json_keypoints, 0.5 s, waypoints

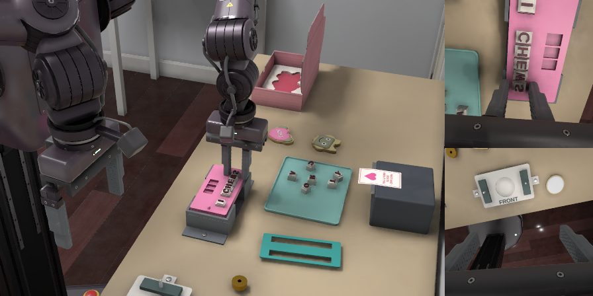R 364 -255 251, 0 0 -100, 0 -100 0, 110. L 402 145 60, 0 0 -100, -99 -12 0, 27. Base. Camera 796 -746 795, -35 74 -57, 90 43 0
{"right": {"points": [364.0, -255.1, 371.0, 363.8, -190.1, 251.0, 363.6, -320.1, 251.0]}, "left": {"points": [402.1, 145.1, 179.9, 378.8, 142.4, 59.9, 425.1, 148.0, 59.9]}, "base": [0.0, 0.0, 0.000]}

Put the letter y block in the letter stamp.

{"right": {"points": [364.3, -255.3, 370.9, 364.2, -190.2, 250.9, 364.1, -320.2, 250.8]}, "left": {"points": [428.5, 164.8, 216.8, 406.9, 155.6, 96.8, 449.7, 174.3, 96.8]}, "base": [0.0, -0.1, 0.000]}
